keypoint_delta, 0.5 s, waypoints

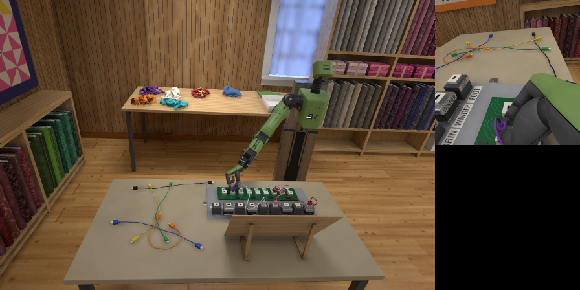R 139 912 1189, 4 77 -63, -100 8 3, 2, tips 13 33 124, 16 55 126, 7 45 63, -10 44 55. Base. Camera 1801, 3 47 88, 100 -6 0

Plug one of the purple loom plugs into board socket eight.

R499502498511502504493506507t502495500i499512499m500498508r500497510 B500500500
